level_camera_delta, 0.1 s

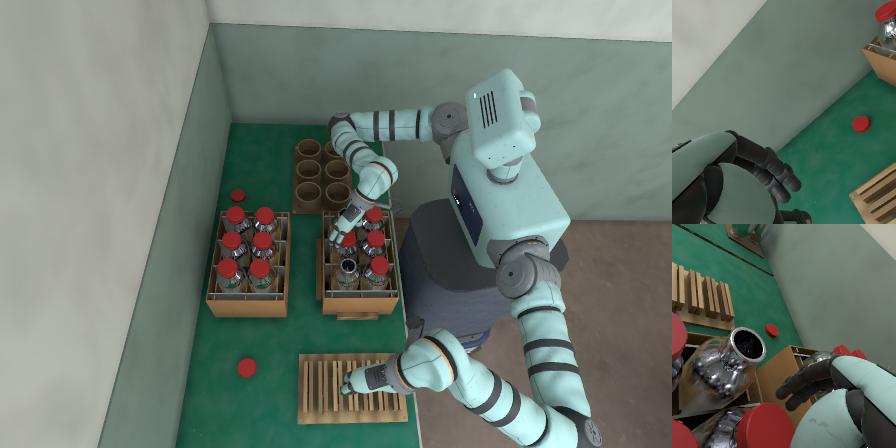R 80 883 522, 0 100 0, -76 0 -65, 60, tips 13 0 104, 20 73 105, 5 73 105. L 94 774 137, 0 100 -1, 98 0 20, 16, tips 12 -26 105, 20 -54 105, 5 -54 106. Base. Camera 1086, 5 84 54, 100 -6 0

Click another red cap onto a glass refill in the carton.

R500500500500500500508t500498500i500506500m500506500 L500500500500500500499t500500500i500500500m500500500 B500500500
